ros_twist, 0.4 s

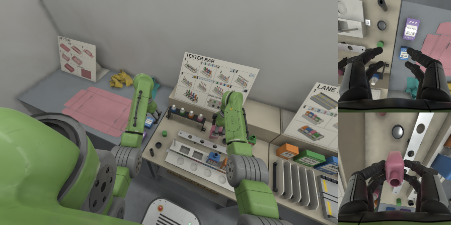R 604 -54 125, 1 1 -100, -97 -26 -1, 33, tips 18 -24 146, 18 25 146, -18 25 146, -18 -24 146. L 475 310 196, 0 0 -100, -12 99 0, 51, tips 18 34 147, 18 -34 146, -18 -34 146, -18 34 146. Base. Camera 105 31 846, 55 24 -80, 40 -92 0

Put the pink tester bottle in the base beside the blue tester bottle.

right_twist: {linear: {x: -0.251, y: 0.082, z: 0.059}, angular: {x: 0.00, y: -0.01, z: -0.41}}
right_gripper: {position: 0.018}
right_thumb: {thumb_x: 0.000, thumb_y: -0.003, thumb_z: 0.001}
right_index: {index_x: 0.000, index_y: 0.000, index_z: 0.000}
right_middle: {middle_x: 0.000, middle_y: 0.001, middle_z: 0.003}
right_ring: {ring_x: 0.000, ring_y: -0.001, ring_z: 0.002}
left_twist: {linear: {x: -0.002, y: 0.000, z: 0.001}, angular: {x: 0.00, y: 0.00, z: 0.00}}
left_gripper: {position: 0.052}
left_thumb: {thumb_x: 0.000, thumb_y: 0.000, thumb_z: 0.000}
left_index: {index_x: 0.000, index_y: 0.000, index_z: 0.000}
left_middle: {middle_x: 0.000, middle_y: 0.000, middle_z: 0.000}
left_ring: {ring_x: 0.000, ring_y: 0.000, ring_z: 0.000}
cmd_vel: {linear: {x: 0.000, y: 0.000}, angular: {z: 0.000}}
